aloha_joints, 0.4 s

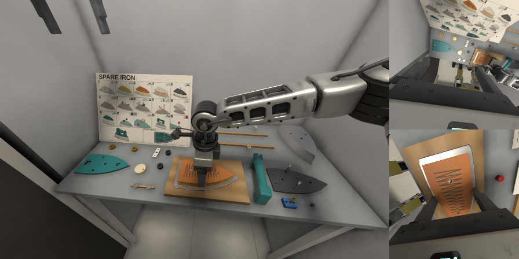R joints 103 12 -110 101 -80 71 -4, 384 4 44, 0 0 -100, 100 -2 0, 85. L joints 143 28 -126 49 129 -115 15, 471 300 417, 0 0 -100, 0 -100 0, 110. Torso joints 329. Base. Camera 126 8 415, 79 7 -61, 9 -100 0
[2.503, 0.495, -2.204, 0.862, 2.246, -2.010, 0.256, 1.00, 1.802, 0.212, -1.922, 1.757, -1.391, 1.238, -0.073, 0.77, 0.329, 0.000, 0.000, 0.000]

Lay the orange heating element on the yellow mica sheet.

[2.503, 0.495, -2.204, 0.863, 2.246, -2.010, 0.256, 1.00, 1.781, 0.206, -1.937, 1.752, -1.413, 1.220, -0.068, 0.72, 0.329, 0.000, 0.000, 0.000]
